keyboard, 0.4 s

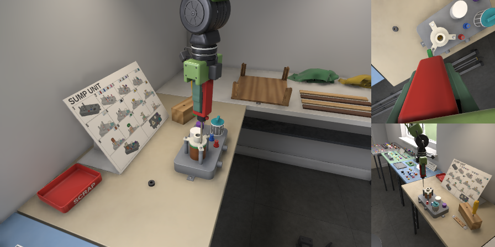R 43 289 546, 0 100 0, 60 0 80, 41. Camera 546, -1 53 85, 100 2 0

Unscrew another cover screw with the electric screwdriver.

> f11 x10
